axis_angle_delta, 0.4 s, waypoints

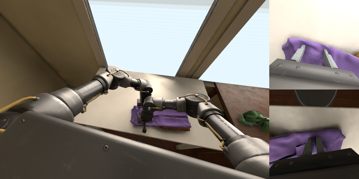R 345 -1 24, 5 3 -100, -32 95 1, 14. L 467 28 18, -8 -1 -100, 19 -98 0, 60. Base. Head 14 54. Camera 120 18 787, 56 14 -81, 25 -97 0

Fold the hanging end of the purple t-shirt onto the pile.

right position: 0.0 0.0 0.0; rotation: -0.67 -0.13 0.73 0.4; gripper: 3.8
left position: 0.0 0.0 -0.1; rotation: 0.97 0.24 -0.07 0.1
base: 0.0 0.0 0.0
